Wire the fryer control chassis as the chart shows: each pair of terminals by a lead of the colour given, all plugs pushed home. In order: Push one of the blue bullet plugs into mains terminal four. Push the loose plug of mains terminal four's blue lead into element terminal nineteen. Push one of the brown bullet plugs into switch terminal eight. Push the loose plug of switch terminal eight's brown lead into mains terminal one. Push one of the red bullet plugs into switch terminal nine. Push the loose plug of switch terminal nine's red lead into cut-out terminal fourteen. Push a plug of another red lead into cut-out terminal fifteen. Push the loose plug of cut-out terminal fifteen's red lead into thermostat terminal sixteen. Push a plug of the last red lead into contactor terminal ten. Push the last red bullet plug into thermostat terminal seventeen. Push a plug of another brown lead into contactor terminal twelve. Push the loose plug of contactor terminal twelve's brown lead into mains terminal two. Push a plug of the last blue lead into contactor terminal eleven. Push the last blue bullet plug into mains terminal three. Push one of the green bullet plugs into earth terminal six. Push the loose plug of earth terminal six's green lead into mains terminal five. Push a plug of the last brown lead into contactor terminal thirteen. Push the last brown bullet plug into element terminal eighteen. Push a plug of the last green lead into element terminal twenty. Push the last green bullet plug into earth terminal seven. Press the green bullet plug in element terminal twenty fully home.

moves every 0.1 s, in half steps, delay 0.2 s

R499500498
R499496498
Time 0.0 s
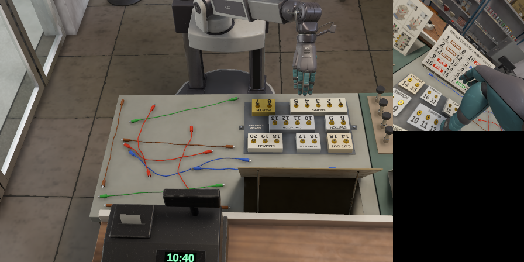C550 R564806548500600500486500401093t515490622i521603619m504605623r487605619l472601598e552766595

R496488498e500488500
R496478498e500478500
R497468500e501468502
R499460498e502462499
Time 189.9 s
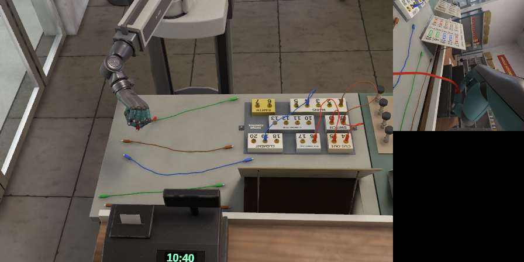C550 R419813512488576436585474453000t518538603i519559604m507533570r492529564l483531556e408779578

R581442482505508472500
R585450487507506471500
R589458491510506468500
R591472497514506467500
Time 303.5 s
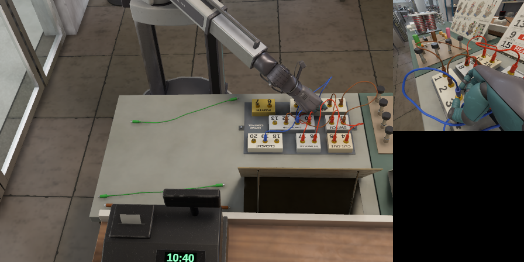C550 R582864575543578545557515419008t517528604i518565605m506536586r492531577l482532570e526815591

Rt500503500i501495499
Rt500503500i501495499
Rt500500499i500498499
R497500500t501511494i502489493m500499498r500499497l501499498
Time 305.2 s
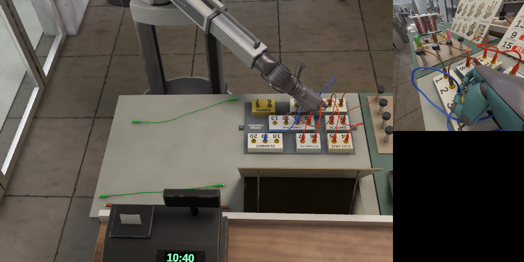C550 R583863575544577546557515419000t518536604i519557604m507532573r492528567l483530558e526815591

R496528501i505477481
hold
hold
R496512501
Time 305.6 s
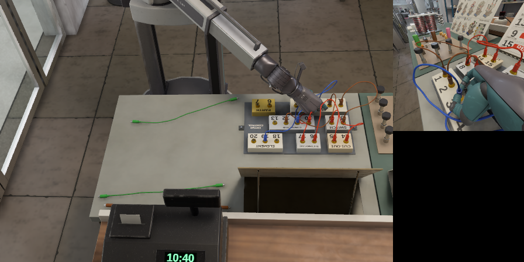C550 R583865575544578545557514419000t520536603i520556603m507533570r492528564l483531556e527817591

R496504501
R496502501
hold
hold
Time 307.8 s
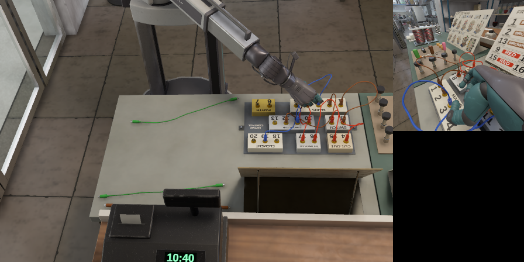C550 R576847570549579538555506417015t517523604i517570606m506536587r491532579l482532570e519805591

R444436476480504504500r500500499
R418474467484508508500
R406498461486510509500
R403504458486512511500
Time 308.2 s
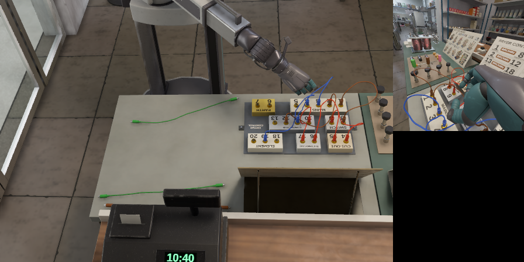C550 R569831567549584525554494416013t517525604i517570606m506536587r491531579l482532570e512790595

R403504458486512514500
R403504458486512514500
R402506459486512514500
R402506459486510517500
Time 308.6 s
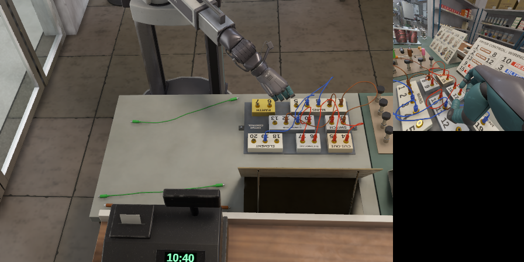C550 R546831556542590510547488412013t517525604i517570606m506536587r491532579l482532570e497788595

R403506458487510519500
R402506457487512519500
R403506458485512520500
R402506459485510520500
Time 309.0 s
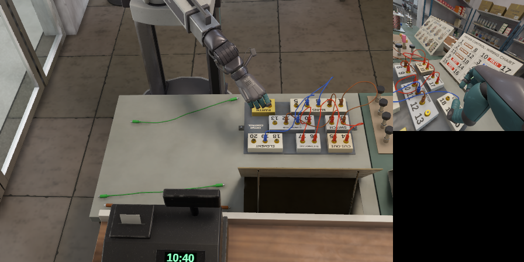C550 R524833547531595497541484410013t517525604i517570606m506536587r491532579l482532570e484787594

R402506459487510521500
R400506458487510521500
R403506458487510521500
R403506458488510523500
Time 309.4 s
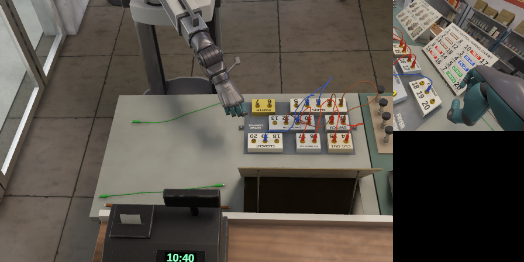C550 R502834538516598485537480409013t517525604i517570606m506536587r491532579l482532570e472788593

R402504457489510525500
R402504457491508523500
R400506458491508523500
R400506458491508523500
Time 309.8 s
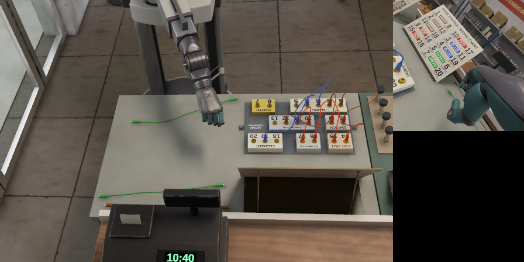C550 R483834530500597477534478409013t517525604i517570606m506536587r491532579l482532570e462788589

R403506458491508523500
R403508458492508525500
R403506458494508524500
R403506458494508524500
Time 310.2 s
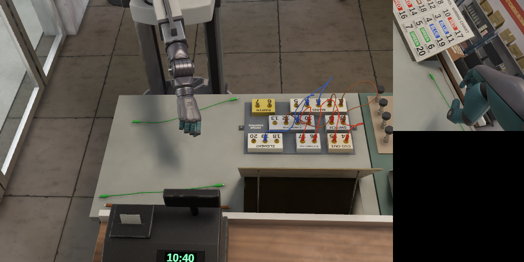C550 R458835520480594470533478408013t517525604i517570606m506536587r491532579l482532570e452790584

R400506458495508525500
R400506458496508524500
R403506458495508522500
R403506458495506522500
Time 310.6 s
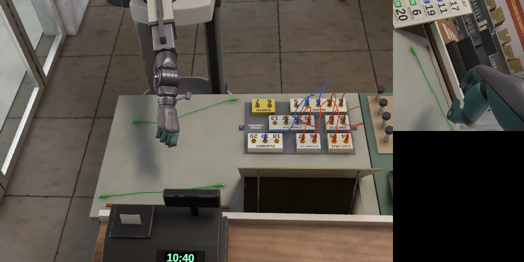C550 R436836511463587469531480407013t517525604i517570606m506536587r491532579l482532570e442792577

R403506458498506523500
R402506457499506521500
R403506458498506520500
R403508458498506520500
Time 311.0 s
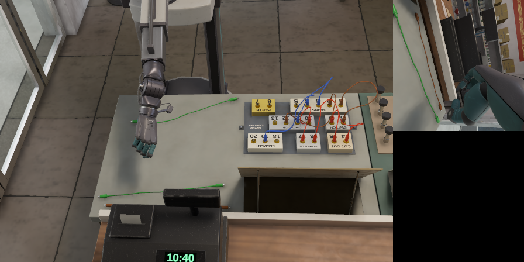C550 R414837502448579469530483406013t517525604i517570606m506536587r491532579l482532570e431795569

R404512460500506518500
R404516460503506519500
R411532462504506517500
R422552466507504515500
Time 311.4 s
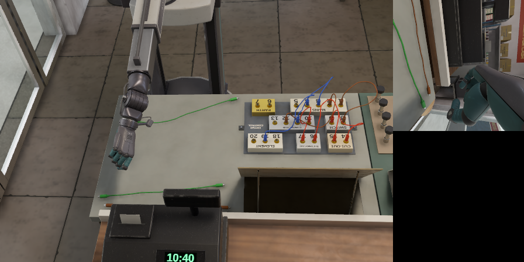C550 R392839494436571471528487405013t517525604i517570606m506536587r491532579l482532570e418799559

R443568475509502514500
R466576484509498511500
R484570493508498506500
R493552495507498502500
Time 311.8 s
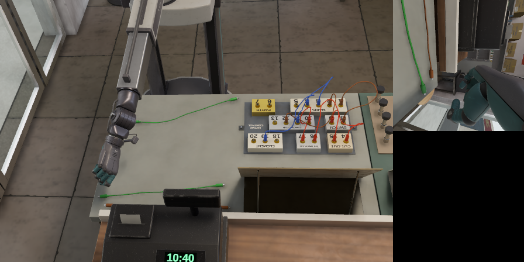C550 R377851487428565477527496404013t517525604i517570606m506536587r491532579l482532570e408809550

R499532498506500501500
R500512500
R500502500500500500500
hold
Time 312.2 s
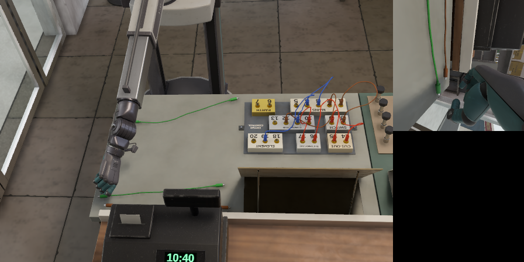C550 R375861487426564479528501404013t517525604i517570606m506536587r491532579l482532570e406818547

Ri500499500
R499504498502504499500t500503500i500497500
R497510500502512496500t500506499i501494498m500499499r500499498l500500499
R497514500501522494500t500501500i500498500m500500501r500500499l500500501
R497516497501530494500t500502499i500497498m500501500l500500501
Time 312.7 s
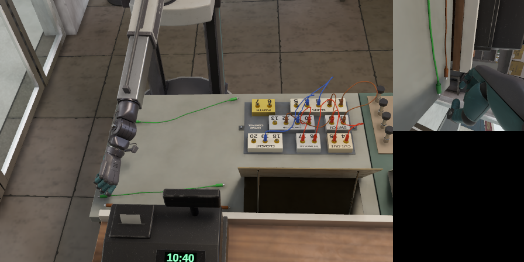C550 R375861487426564480527501404012t517526604i518569606m506536587r491532579l482532570e406819546

R497516497501532494500t500507497i501492496m500499497r500499496l501499498
R499516498497534497500t500500501i500501500m500501500r500500499l500500501
R499514498494534499500m500500501
R499514498493532501500t500496502r500500501l500501502
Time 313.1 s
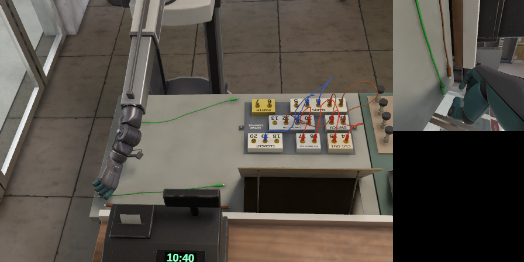C550 R375865487427568495507500400004t517531603i518563603m506536586r491531578l482532570e410821540

R500516500491532502500m500500501
R500516500490532503500
R497518500493526504500
R497524500495516504500
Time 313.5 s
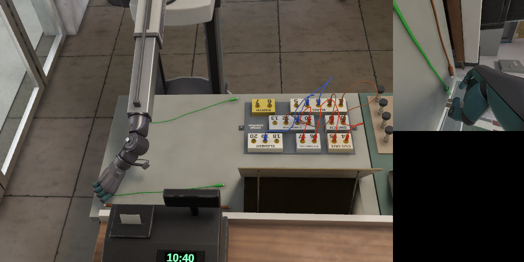C550 R375868487427568508484496401007t517529604i518566605m506536587r491532578l482532570e416825534

R500524500498508501500
R500520500
R499514498
R499506498503500500500
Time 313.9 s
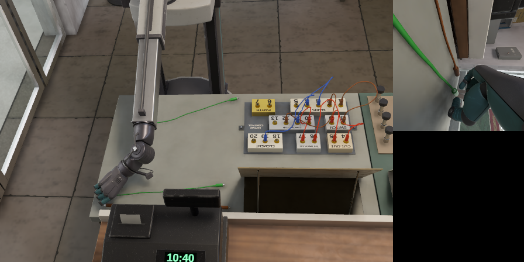C550 R374872488427567517468490406008t518529604i518567605m506536587r491531578l482532571e419831530

hold
R497502500500500500500t502499501
hold
hold
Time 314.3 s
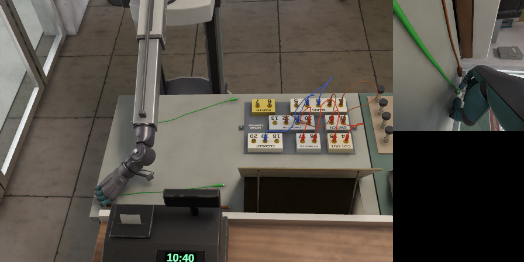C550 R375874488428567518467491406007t516529603i518567605m506536587r491531578l482532571e419832529

R499504498t502503501i500497500
R499506498499500498500t501504501i500496500
R497508500499500496500i501496500
Rt503503500i501495499
R496506498499498498500i501495499
R497506500497498497500t503502500
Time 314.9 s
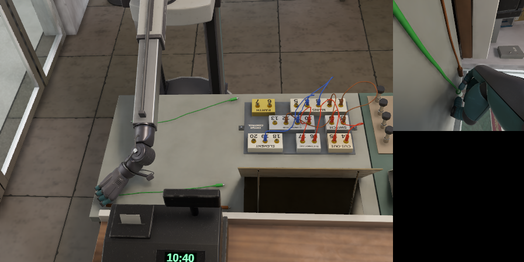C550 R375874488429568518467491406003t515532604i518563605m506536587r491531578l482532571e419832529

Rt502503501i500495499
R499506498500500497500t502503501
R499506498500500497500t502500501i500499500
Rt503504498i501496497m500499498r500499497l501500498
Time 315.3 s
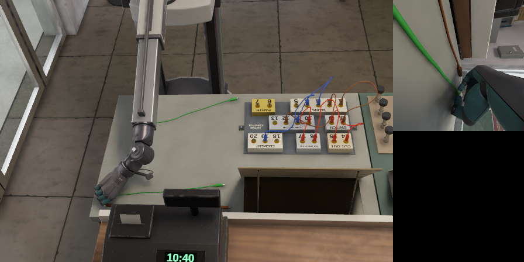C550 R375874488430569517468490406000t515534603i519559604m506536587r491531578l482532571e418832530

Rt503508496i502492495m500498496r500499496l501499496
Rt503510495i502489493m500498496r500499496l502499496
Rt503508496i502490494m500498496r500499496l502499496
Rt502509496i502489494m500498496r500499496l502500496
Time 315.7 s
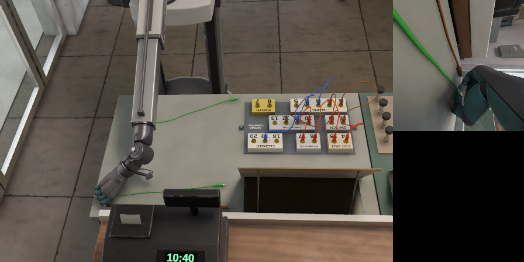C550 R375875488431570517467490406000t516536602i519559603m506535584r492531576l482532568e418831530

Rm500498496r500499496l501499496
R499502498m500499496r500499496l501499496
R499500498m500499496r500499496l500499496
R499496498i502488493m500499496r500499496
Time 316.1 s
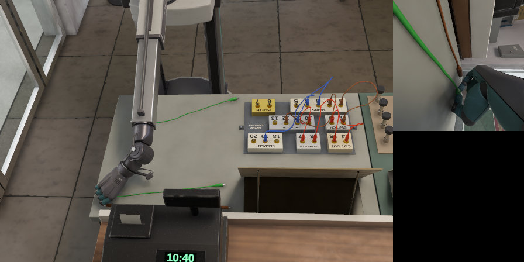C550 R375874488431570517467490406000t516537603i519559604m507533579r492529572l484530562e418831530

R500490500m500499496r500499496
R503482500t501505497i499492495m500499496r500500496l501501498
R506478501i495494496r500500496
R503484500t502503498i496495496m500500497l500501499
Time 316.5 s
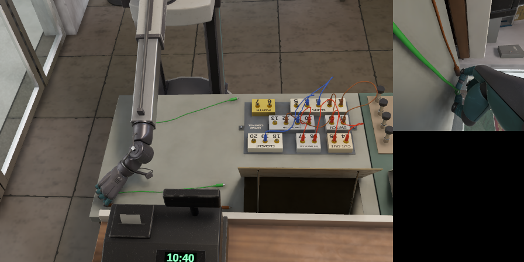C550 R375873488431570517467490406000t516537603i525557604m507532575r492528568l483530559e418830530

Ri500495497r500500497
Rt501502498m500501498
Rt500502498
Rr500501498
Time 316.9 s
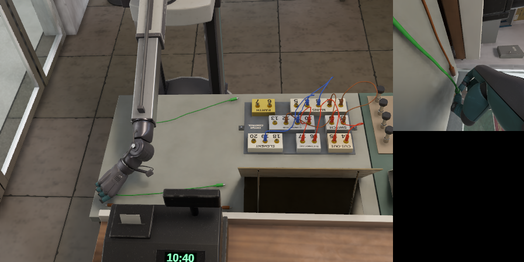C550 R376870488431570517467490406000t518537603i519559604m507531571r492528565l483531556e419827530

R500498500
R505482506499500498500
R514464514497498497500
R524450532495498491500
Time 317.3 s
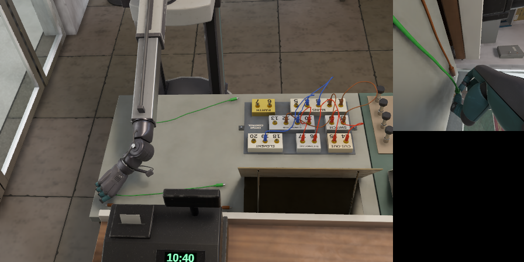C550 R376870488430570517467490406000t518537603i519559604m507532570r492529564l483531556e419827530

R531444550496498485500
R535442564496498480500
R539444572496498477500t499504498i501493496
R538446575497498474500t500505497i502491495
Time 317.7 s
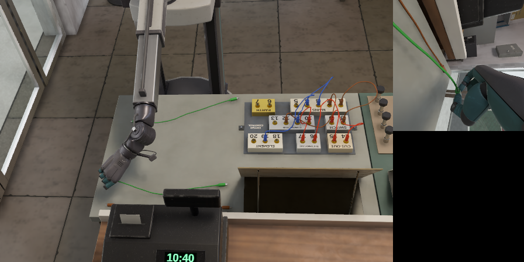C550 R381860494435575514468490406000t518537603i519559604m507532570r492529564l483531556e422816539

R540446576497498471500t500506496i502490494
R540446576496496470500t500507495
R540448576494496468500t500509495i502489493
R538448575493496467500
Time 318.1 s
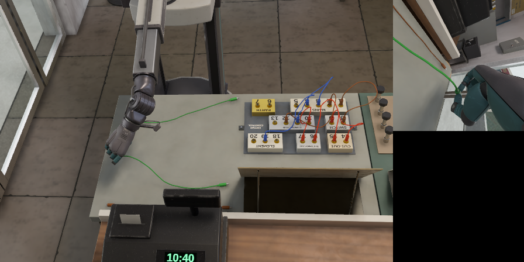C550 R392847513453588509469493405000t517537603i519558604m507532570r492529564l483531556e423800558

R538446575493494467500t501509494
R538448575492494468500
R540448573490494466500
R537446555489494465500
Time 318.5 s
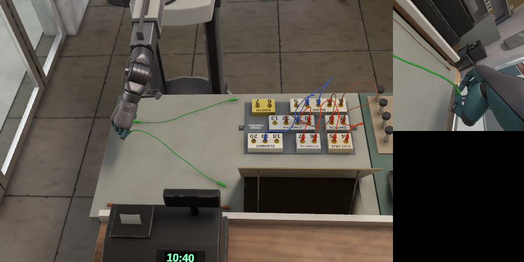C550 R402835529475597502472494404000t516537603i519558604m507532570r492529564l483531556e422787578

R534446532488492466500
R528446505486492467500
R525446487485492466500
R523446478483492467500
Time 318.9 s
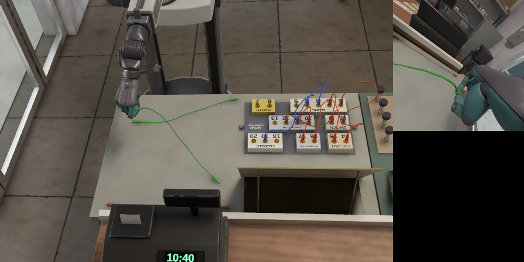C550 R412824540499600492475492403000t517537603i519558604m507532570r492529564l483531556e419777595

R521446478482492468500
R518444478479492468500
R518442478477492469500
R523442481479490471500
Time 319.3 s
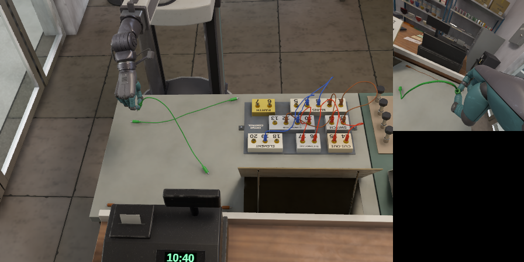C550 R418811535524595479478484404000t517537603i519558604m507532570r492529564l483531556e414771597

R533442483477488472500
R557450487480486475500
R579462492485482479500
R592480499492480481500
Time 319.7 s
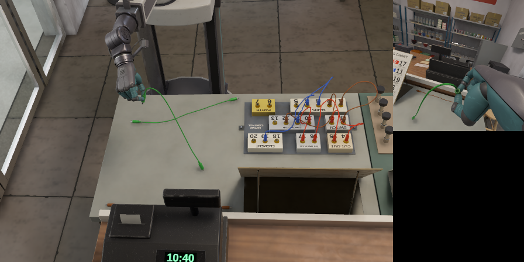C550 R424799531542585468481474405000t517537603i519558604m507532570r492529564l483531556e410767598

R598496505497480481500
R600510511502480483500
R598518515506480485500
R596528519508482491500
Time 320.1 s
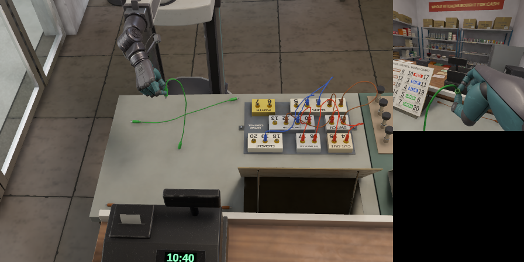C550 R447794531560574471491470405000t517537603i519558604m507532570r492529564l483531556e418768596

R593534522509482495500
R590540527509482498500
R585544531510482500500
R582544533511484501500
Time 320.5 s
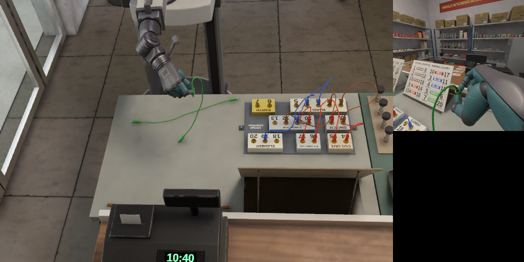C550 R469800536568572484503475403000t517537603i519558604m507532570r492529564l483531556e430773595

R581548535511484501500
R579548539511484501500
R576548541511484501500
R574548545510484502500
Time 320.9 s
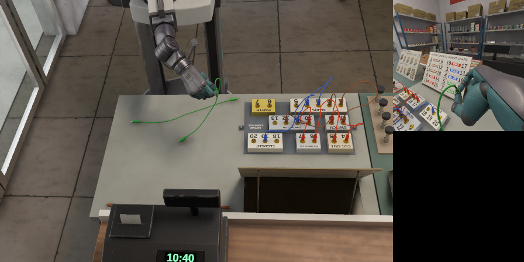C550 R488810544568573497515483403000t517537603i519558604m507532570r492529564l483531556e442779596

R572548547510484502500
R569548549510484502500
R566548552510484502500
R563548554508484501500
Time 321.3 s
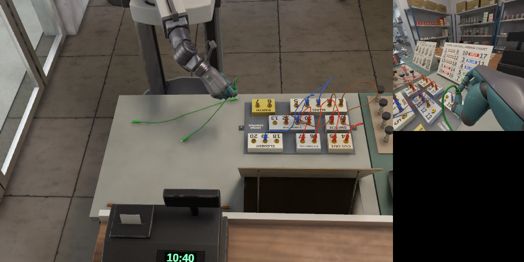C550 R505821555566574511527490404000t517537603i519558604m507532570r492529564l483531556e454786599

R560550557508484501500
R557552559508484504500
R553554560509486505500t500509494
R545560561511486504500
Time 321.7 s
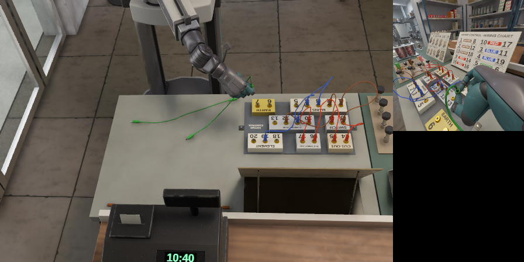C550 R518831567564574522537496407000t517537603i519558604m507532570r492529564l483531556e464793603

R538566562512486505500
R524572558514490507500
R513576547514492507500
R515564508509496505500
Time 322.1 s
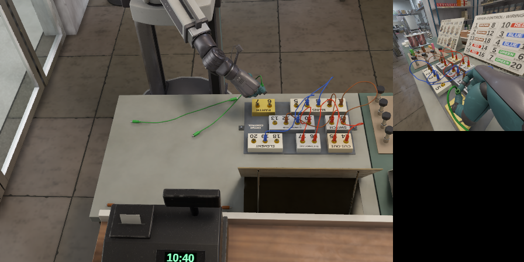C550 R529845581558574535547505412000t516537603i519558604m507532570r492529564l483531556e473802609

R524546470505498503500
R525526456501498502500
R522508461t501507495i502490494
R512498477t500506496i501491495
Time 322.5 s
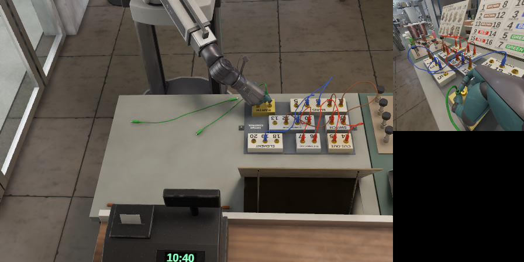C550 R534860583554573542550513414000t516537603i519558604m507532570r492529564l483531556e478812607

R501498492t500503498i500495497m500500499
R497498497499500498500t501502498
Ri501494496
R497500500
